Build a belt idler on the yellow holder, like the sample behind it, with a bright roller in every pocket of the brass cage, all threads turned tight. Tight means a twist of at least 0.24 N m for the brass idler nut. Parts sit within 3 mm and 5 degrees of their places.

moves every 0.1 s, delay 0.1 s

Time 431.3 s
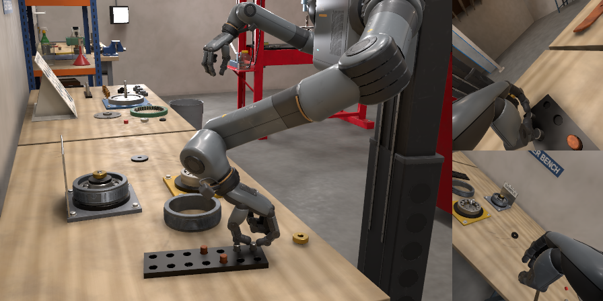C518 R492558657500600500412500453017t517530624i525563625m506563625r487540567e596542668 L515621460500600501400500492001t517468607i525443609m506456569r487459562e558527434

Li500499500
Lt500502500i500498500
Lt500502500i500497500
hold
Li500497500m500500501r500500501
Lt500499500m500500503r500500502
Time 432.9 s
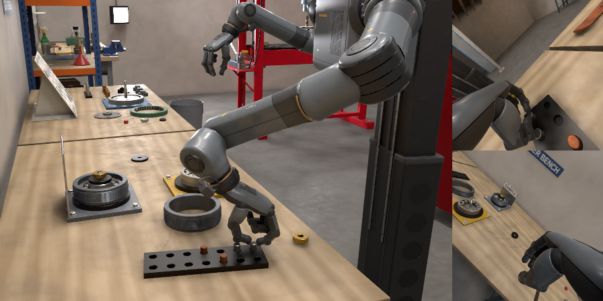C518 R492558657500600500412500453017t517530624i525563625m506563625r487540567e596542668 L515620460500600501400500492001t517467607i525443609m506456573r487460565e558527434

Lm500500497r500500497
Lt500496499m500500497
Lm500500497r500499498
L500496500
L500489500
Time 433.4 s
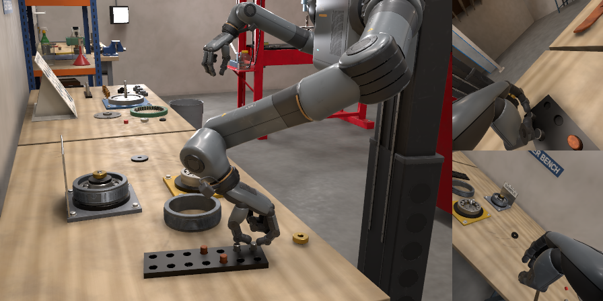C518 R492558657500600500412500453017t517530624i525563625m506563625r487540567e596542668 L515620460500600501400500492000t517467608i525443609m506456568r487459561e558527434

L499479504
L497471511500501500500
L494469521500502499500
L490470535500502499500
L488477545500503499500
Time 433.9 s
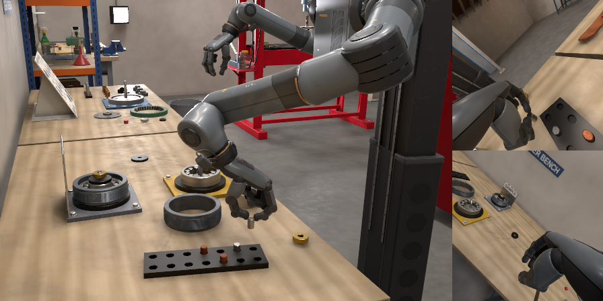C518 R492558657500600500412500453017t517530624i525563625m506563625r487540567e596542668 L513607467500600501400500493000t517466608i525443609m506456568r487459560e558523433

L486482549500503500500
L486487551500503500500
L486490551500502500500
L486493551500502500500e468508526
L486495553500503500500e464499529
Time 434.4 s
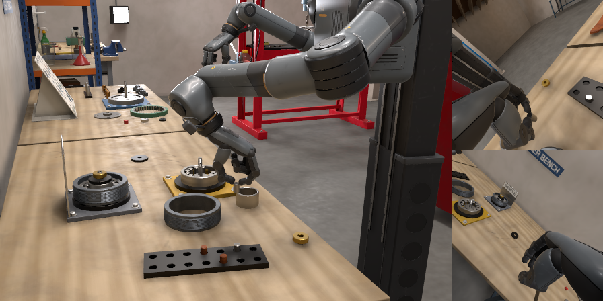C518 R492558657500600500412500453017t517530624i525563625m506563625r487540567e596542668 L505599494500600500400500498000t517466608i525443609m506456568r487459560e545527442

L486496553500503500500e465499532
L486497552500502500500e470504535
L486499552501502500500
L486500551501503501500
L486502552500503501500
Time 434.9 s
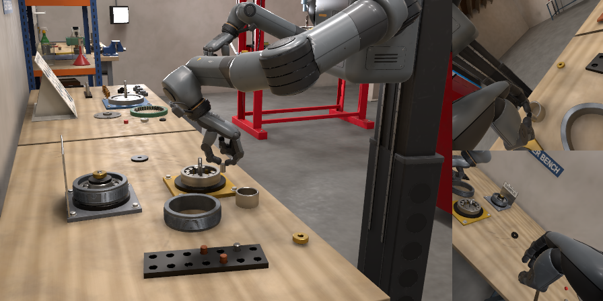C518 R492558657500600500412500453017t517530624i525563625m506563625r487540567e596542668 L498598522501600500400501503000t517466608i525443609m506456568r487459560e528529460

L486503553500502500500
L486505551501502500500
L487507549501503501500
L489509542e490496546
L491511532500502501500e492491539
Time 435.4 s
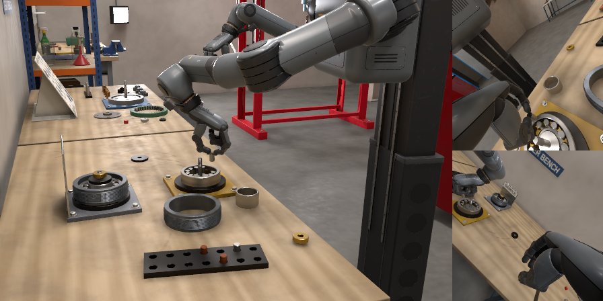C518 R492558657500600500412500453017t517530624i525563625m506563625r487540567e596542668 L490601550501600500400501508000t517466608i525443609m506456568r487459560e519533487

L494512519e496494527
L497513509e500500515
L499510502
L500505500
L500501500
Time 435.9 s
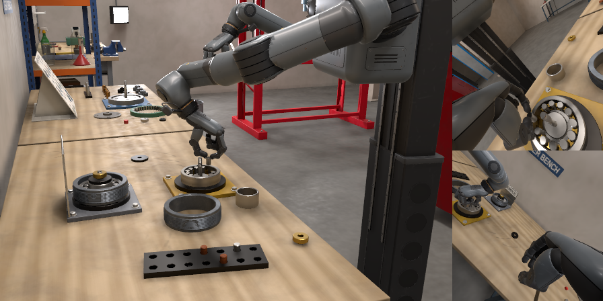C518 R492558657500600500412500453017t517530624i525563625m506563625r487540567e596542668 L488607557501600500400501509000t517466608i525443609m506456568r487459560e517531500

hold
hold
L499501499502500499500
L498503498504500498500
L498504497505500497500
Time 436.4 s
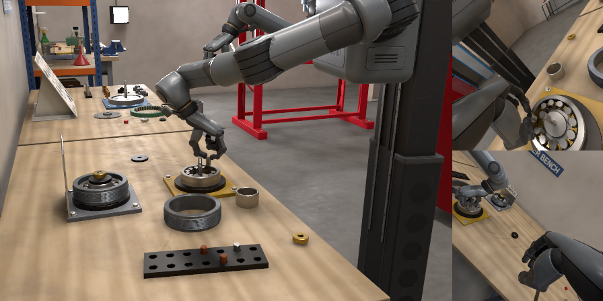C518 R492558657500600500412500453017t517530624i525563625m506563625r487540567e596542668 L488607557501600502400501509000t517466608i525443609m506456568r487459560e517531500

L499505498505500496500
L499505500504500497500
L501505502
L503504503
L502503502
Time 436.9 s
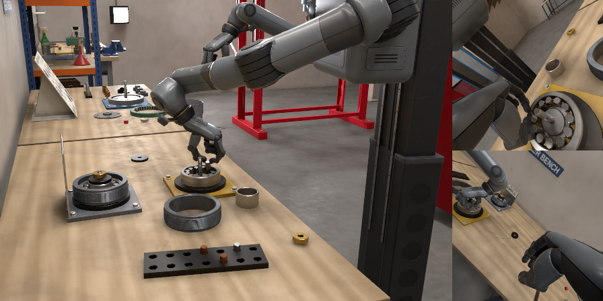C518 R492558657500600500412500453017t517530624i525563625m506563625r487540567e596542668 L488610557506599508401505509000t517466608i525443609m506456568r487459560e518533501

L501503501
L500503500
L500503500
L500503500499500501500
L501503500497500502500
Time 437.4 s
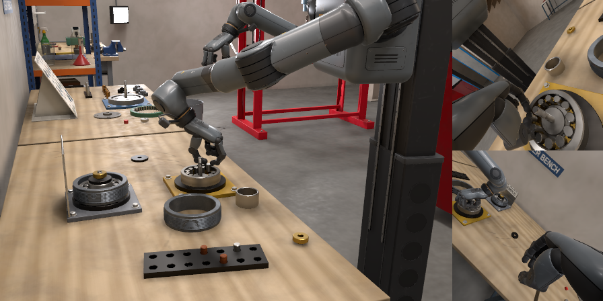C518 R492558657500600500412500453017t517530624i525563625m506563625r487540567e596542668 L488611557506600508401505509000t517466608i525443609m506456568r487459560e518534502

L501503501496500503500
L501503501495500504500
L500502500496500503500
L500501500
hold
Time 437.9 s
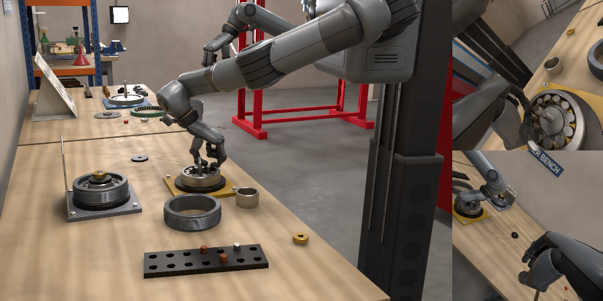C518 R492558657500600500412500453017t517530624i525563625m506563625r487540567e596542668 L488613557501600501400501509000t517466608i525443609m506456568r487459560e518534503

hold
Lt501497498m500500499r500499499
Lt501499499i500501499
Lt500501500i500499500m500500501r500501500
Lm500500501r500501501
Lt499502500i500498500
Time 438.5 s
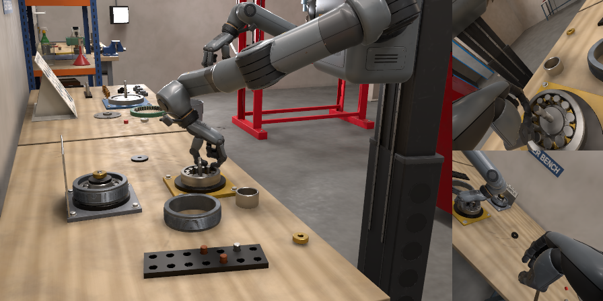C518 R492558657500600500412500453017t517530624i525563625m506563625r487540567e596542668 L488613557501600501400501509000t517467608i525443609m506456567r487458560e518534503

Lt500504500i500495500m500500503r500500503
Lt500502500m500500505r500500504
Lt501501500m500500505r500500504
Lr500500503
Lm500500502
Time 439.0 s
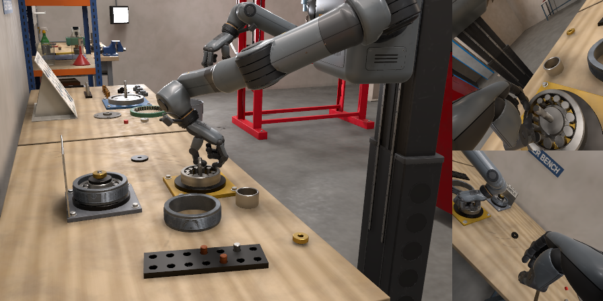C518 R492558657500600500412500453017t517530624i525563625m506563625r487540567e596542668 L488613557501600501400501509006t517470608i525438609m506456572r487459564e518534503

hold
hold
L500493500t500503500i500498500
L501484498r500500501
L502475492500499500500t500502500
L503471484e495487471
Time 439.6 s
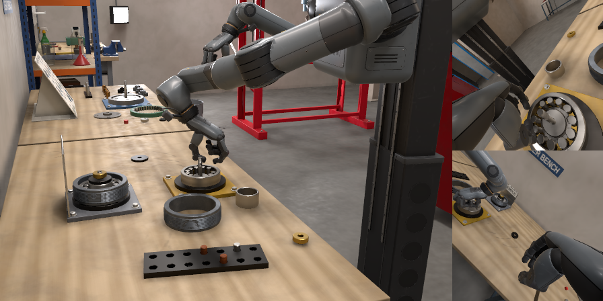C518 R492558657500600500412500453017t517530624i525563625m506563625r487540567e596542668 L488609557501600501400501509009t517472608i525436609m506456574r487459566e518533501

L505470471500498500500e497485459
L507473461m500500501
L508478454500498499500
L509483451499497499500
L509488449499497499500
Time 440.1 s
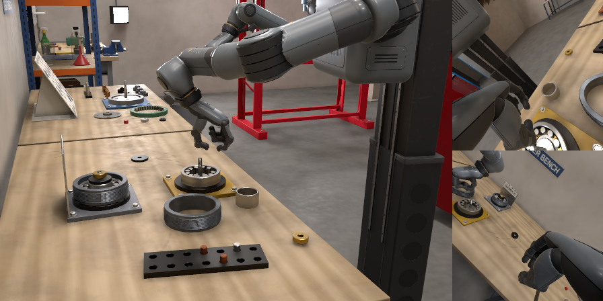C518 R492558657500600500412500453017t517530624i525563625m506563625r487540567e596542668 L491594539500600501400500505009t517472608i526436609m506457575r487459567e518527479

L510492449500498499500e518490456
L509494448500498499500e520487458
L510496447500498499500
L510499448499498499500
L509501448499497500500
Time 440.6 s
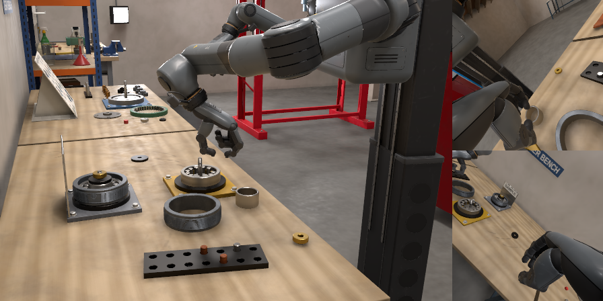C518 R492558657500600500412500453017t517530624i525563625m506563625r487540567e596542668 L497591511500600501400500501009t517472608i526436609m506457575r487459567e528521455

L509504449
L509507449500498500500
L509509450500498499500e524491479
L509512450499497499500e524491481
L508516451499497500500e523495484
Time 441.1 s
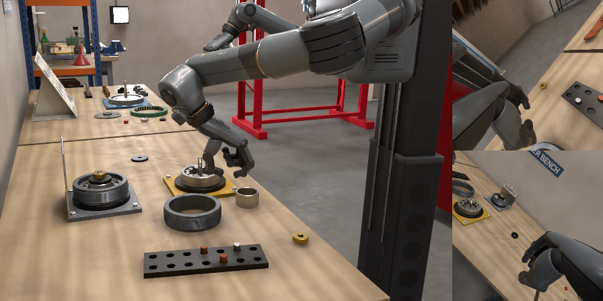C518 R492558657500600500412500453017t517530624i525563625m506563625r487540567e596542668 L502594483500600501400500497009t517472608i526436609m506457575r487459567e542517440

L509521453e519498488
L507526458500498500500
L506529465500498500500
L504528477499498500500
L502524487
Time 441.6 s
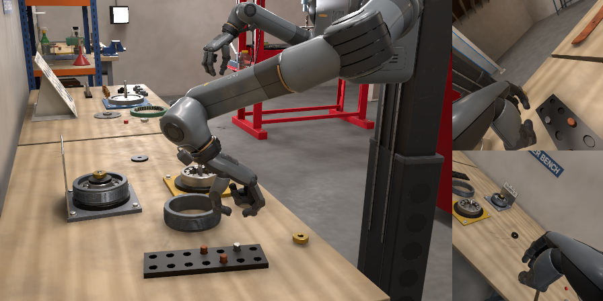C518 R492558657500600500412500453017t517530624i525563625m506563625r487540567e596542668 L506605463501600501400501493009t517472608i526436609m506457575r487459567e551517435

L501520494
L501515499
L500508500
hold
hold
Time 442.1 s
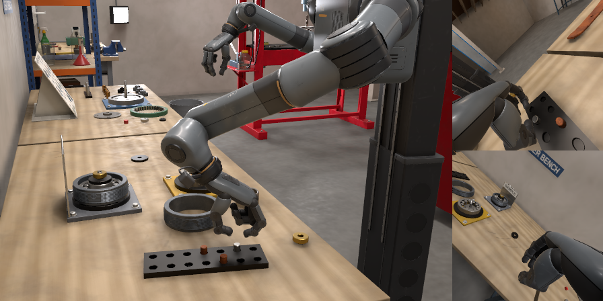C518 R492558657500600500412500453017t517530624i525563625m506563625r487540567e596542668 L506615459501600500400501492009t517472608i526436609m506457575r487459567e551522436

hold
L501505500
L501510500
L501511500
L500510500
L500508500
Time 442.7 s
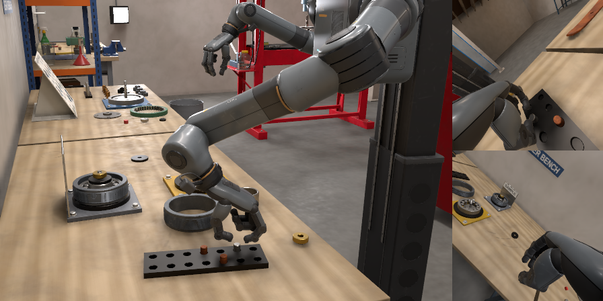C518 R492558657500600500412500453017t517530624i525563625m506563625r487540567e596542668 L506618459500600500400500492009t517472608i526436609m506457575r487459567e551523437

L500505500
L500502500
hold
Lt500497500i500503500
Lt500495500i499505500
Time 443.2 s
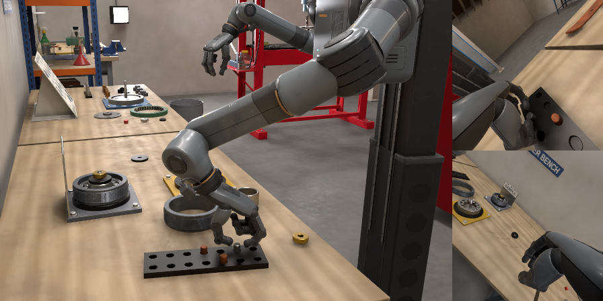C518 R492558657500600500412500453017t517530624i525563625m506563625r487540567e596542668 L506620459500600500400500492009t517472608i526436609m506457575r487459567e550525438

Li500505500
Li499506500
Li499506500
Lt500504500i499506500
Lt500501499i500501498
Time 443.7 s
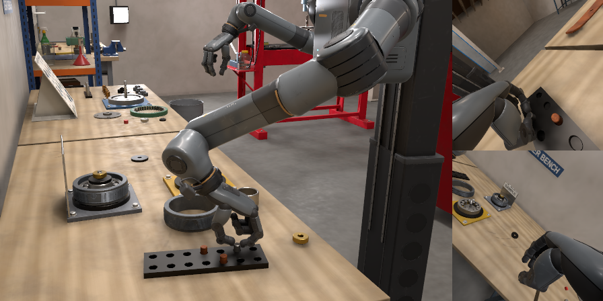C518 R492558657500600500412500453017t517530624i525563625m506563625r487540567e596542668 L506620459500600500400500492001t517468608i525444610m506457575r487459567e550525438

Lt501497498i500501497m500500497r500500498
Lt501497499i500500498r500500497
Li500502500m500500497
Lt500498500m500500497r500500497
Lm500500497
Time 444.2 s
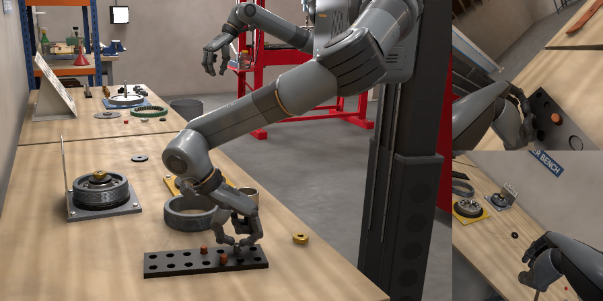C518 R492558657500600500412500453017t517530624i525563625m506563625r487540567e596542668 L506620459500600500400500492002t517469607i525444608m506456572r487459564e550525438

Lr500500498
L499499500
L500493500
L500485501
L499476505500502500500t501497499i500503499
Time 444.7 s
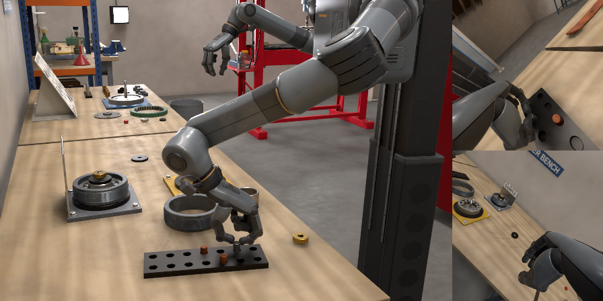C518 R492558657500600500412500453017t517530624i525563625m506563625r487540567e596542668 L506618459500600500400500492001t517469608i525445609m506456569r487459561e550524437

L498470513500506500500
L496469527500509500500e492487501
L494472539500511500500
L493479546500511499500
L492485549500511499500
